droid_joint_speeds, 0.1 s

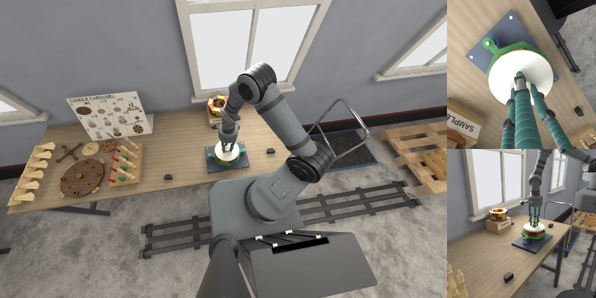R joints 59 -95 53 111 2 19 111, 416 71 132, -3 2 -100, -100 -5 3, 34. Torso joints 902. Base. Camera 3 159 936, 46 -7 -89, -16 -99 0

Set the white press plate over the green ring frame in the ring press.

[0.01, -0.04, 0.08, 0.01, -0.09, -0.14, 0.19, 0.79, 0.000, 0.000, 0.000, 0.00]
